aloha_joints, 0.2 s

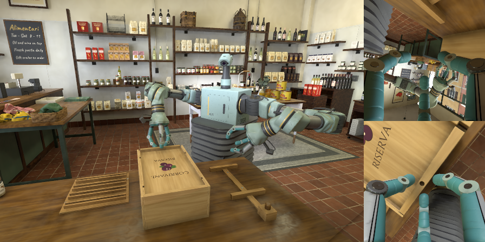R joints 103 12 -94 75 -104 83 -22, 597 44 943, 19 30 -93, -45 -82 -36, 34, tips 0 -26 147, 22 12 146, -22 12 147. L joints 76 82 -68 106 -66 87 42, 404 301 973, 7 -82 -57, 69 45 -56, 50, tips 0 33 146, 29 -16 147, -28 -16 147. Torso joints 251. Base. Camera 1100 691 1282, -68 -69 -27, -71 70 0
[1.327, 1.427, -1.179, 1.843, -1.147, 1.510, 0.738, 0.35, 0.000, 0.033, 0.146, 0.029, -0.016, 0.147, -0.028, -0.016, 0.147, 1.791, 0.212, -1.648, 1.316, -1.811, 1.455, -0.378, 0.24, 0.000, -0.026, 0.147, 0.022, 0.012, 0.146, -0.022, 0.012, 0.147, 0.251, 0.000, 0.000, 0.000]

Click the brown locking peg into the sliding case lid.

[1.327, 1.427, -1.179, 1.843, -1.147, 1.510, 0.738, 0.35, 0.000, 0.033, 0.146, 0.029, -0.016, 0.146, -0.029, -0.017, 0.147, 1.791, 0.212, -1.648, 1.315, -1.810, 1.455, -0.379, 0.25, 0.000, -0.026, 0.147, 0.022, 0.013, 0.146, -0.022, 0.013, 0.147, 0.251, 0.000, 0.000, 0.000]
